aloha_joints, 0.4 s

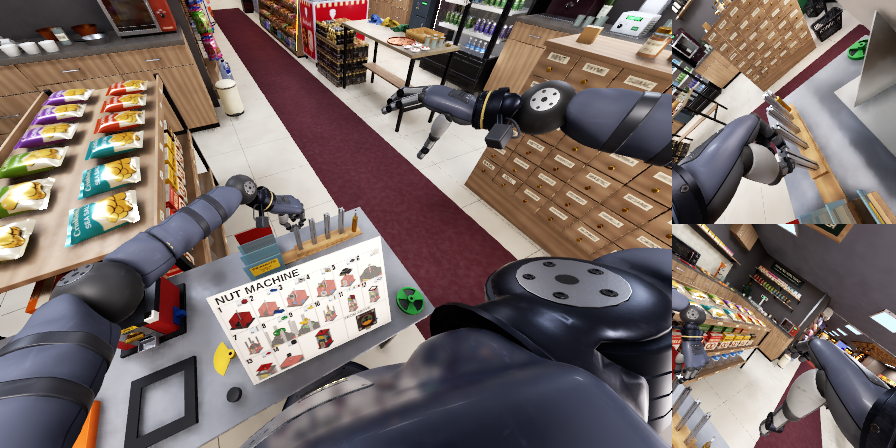R joints 52 113 -54 126 140 -14 -39, 459 -372 476, 52 24 -82, 75 34 57, 96, tips 15 -15 122, 21 108 123, 4 108 124, -13 109 121, -28 107 101. L joints 69 3 -85 53 99 -53 -50, 566 -112 160, 0 0 -100, 1 100 0, 1, tips 15 -35 124, 16 -59 125, 6 -44 70, -10 -40 62, -21 -39 57. Torso joints 793. Base. Head -27 52. Camera 117 -34 737, 55 -28 -79, -45 -89 0
[1.199, 0.044, -1.491, 0.930, 1.727, -0.932, -0.881, 0.01, 0.015, -0.035, 0.124, 0.016, -0.059, 0.125, 0.006, -0.044, 0.070, -0.010, -0.040, 0.062, -0.021, -0.039, 0.057, 0.916, 1.980, -0.943, 2.195, 2.439, -0.237, -0.689, 1.00, 0.015, -0.015, 0.122, 0.021, 0.108, 0.123, 0.004, 0.108, 0.124, -0.013, 0.109, 0.121, -0.028, 0.107, 0.101, 0.793, 0.000, 0.000, 0.000, -0.465, 0.909]

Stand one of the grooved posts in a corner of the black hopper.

[1.209, 0.050, -1.488, 0.946, 1.724, -0.939, -0.866, 0.00, 0.019, -0.065, 0.110, 0.022, -0.029, 0.110, 0.007, -0.044, 0.065, -0.010, -0.041, 0.057, -0.021, -0.040, 0.053, 0.917, 1.981, -0.944, 2.196, 2.439, -0.237, -0.689, 1.00, 0.015, -0.015, 0.122, 0.021, 0.108, 0.123, 0.004, 0.108, 0.124, -0.012, 0.109, 0.121, -0.028, 0.107, 0.101, 0.793, 0.000, 0.000, 0.000, -0.464, 0.909]
